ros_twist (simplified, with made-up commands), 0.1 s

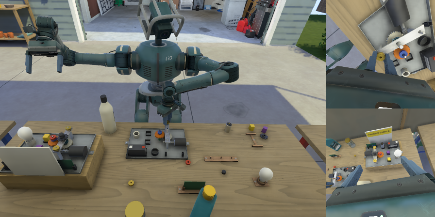R 426 -467 408, 72 7 -69, 10 -100 0, 110. L 382 57 90, 0 0 -100, 72 -70 0, 22. Base. Camera 1108 22 743, -79 1 -61, 0 100 2

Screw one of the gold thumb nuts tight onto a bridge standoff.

right_twist: {linear: {x: 0.000, y: 0.000, z: 0.000}, angular: {x: 0.00, y: 0.00, z: 0.00}}
right_gripper: {position: 0.110}
left_twist: {linear: {x: -0.001, y: 0.000, z: -0.005}, angular: {x: 0.00, y: 0.00, z: 0.00}}
left_gripper: {position: 0.018}
cmd_vel: {linear: {x: 0.000, y: 0.000}, angular: {z: 0.00}}
